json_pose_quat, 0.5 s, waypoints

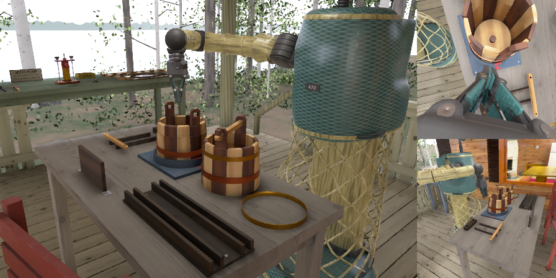R 544 -389 995, 11 17 -98, 84 -54 0, 0. Base. Camera 1326 687 1271, -63 -71 -32, -75 66 1
{"arm": {"position": [0.544, -0.389, 0.995], "rotation": [0.050, -0.872, -0.479, -0.090], "gripper": 0.000}, "base": [0.000, 0.000, 0.000]}

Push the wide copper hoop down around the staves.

{"arm": {"position": [0.546, -0.387, 0.905], "rotation": [0.059, -0.869, -0.480, -0.107]}}
